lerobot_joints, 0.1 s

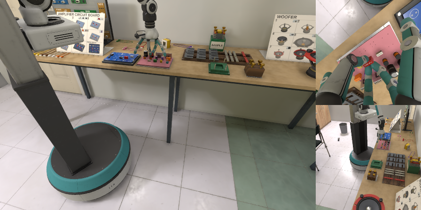R joints 13 40 108 0 32 -47, 554 -115 870, 0 0 -100, 83 56 0, 10, tips 0 -12 147, 97 -31 141, 8 11 147, -7 11 147, -98 -32 140. Torso joints 732. Base. Camera -81 -889 1239, 52 58 -63, 74 -67 -1
{"j1.pos": 13.1, "j2.pos": 40.0, "j3.pos": 107.9, "j4.pos": -0.4, "j5.pos": 31.9, "j6.pos": -46.7, "grip.pos": 6, "thumb_x.pos": 0.0, "thumb_y.pos": -12.3, "thumb_z.pos": 147.0, "index_x.pos": 97.5, "index_y.pos": -31.4, "index_z.pos": 140.8, "middle_x.pos": 7.7, "middle_y.pos": 11.2, "middle_z.pos": 146.7, "ring_x.pos": -7.4, "ring_y.pos": 10.7, "ring_z.pos": 147.1, "little_x.pos": -98.1, "little_y.pos": -32.0, "little_z.pos": 139.9, "t1.pos": 731.6, "forward.pos": 0.0, "left.pos": 0.0, "turn_left.pos": 0.0}

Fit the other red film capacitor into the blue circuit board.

{"j1.pos": 7.2, "j2.pos": 36.1, "j3.pos": 116.2, "j4.pos": 0.0, "j5.pos": 27.8, "j6.pos": -41.1, "grip.pos": 0, "thumb_x.pos": 0.0, "thumb_y.pos": -6.9, "thumb_z.pos": 144.2, "index_x.pos": 97.4, "index_y.pos": -31.4, "index_z.pos": 140.9, "middle_x.pos": 6.1, "middle_y.pos": 7.2, "middle_z.pos": 144.6, "ring_x.pos": -5.5, "ring_y.pos": 6.9, "ring_z.pos": 144.9, "little_x.pos": -97.7, "little_y.pos": -32.0, "little_z.pos": 140.2, "t1.pos": 731.6, "forward.pos": 0.0, "left.pos": 0.0, "turn_left.pos": 0.0}
